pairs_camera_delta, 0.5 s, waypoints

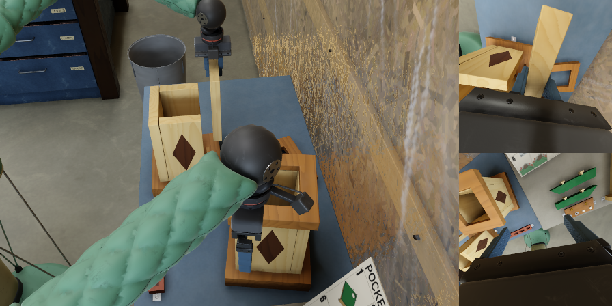R 34 146 772, 1 68 73, -12 73 -68, 110. L -50 -264 1419, 1 68 73, 100 -6 4, 30. Camera 1175, -2 -68 -73

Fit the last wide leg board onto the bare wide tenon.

R: position x=-1 y=+0 z=-2 rotation rx=+0.0 ry=+0.1 rz=-0.1 | L: position x=-22 y=+87 z=-85 rotation rx=-0.1 ry=-1.2 rz=-1.2 grip=-30
